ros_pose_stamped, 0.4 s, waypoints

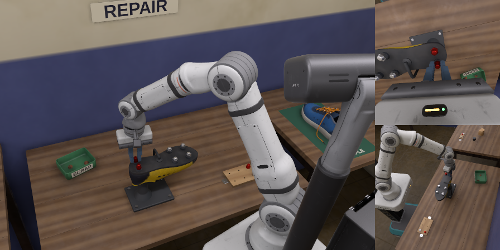R 533 205 194, 1 0 -100, 29 96 0, 15. Base. Camera -260 609 1057, 61 -48 -63, -58 -81 6
pose: {position: {x: 0.5329, y: 0.2048, z: 0.1939}, orientation: {x: 0.149, y: 0.989, z: 0.000, w: 0.004}}
gripper: {position: 0.0152}
base: {forward: 0.0000, left: 0.0000, turn_left: 0.000}

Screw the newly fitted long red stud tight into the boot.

pose: {position: {x: 0.5339, y: 0.2052, z: 0.1943}, orientation: {x: 0.564, y: 0.826, z: 0.006, w: 0.002}}
gripper: {position: 0.0002}
base: {forward: -0.0006, left: 0.0000, turn_left: 0.000}
